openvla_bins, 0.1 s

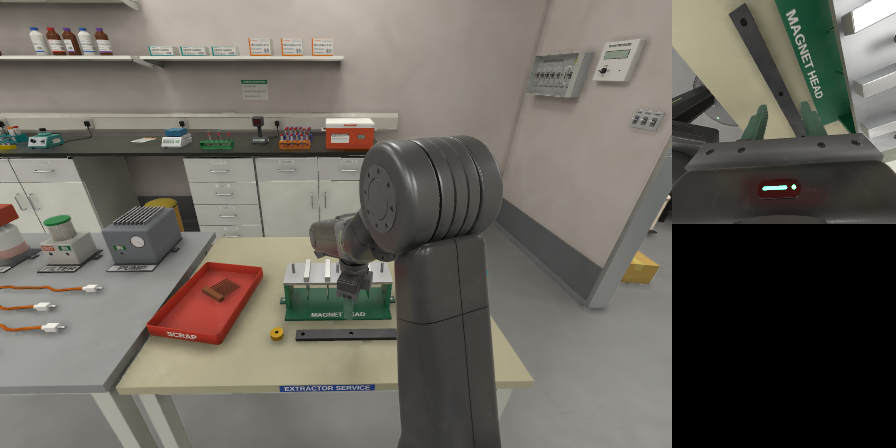R 40 212 745, -1 89 47, 33 -44 84, 47. Camera 625, 0 -89 -46

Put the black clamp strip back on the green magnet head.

128 135 130 128 115 122 109
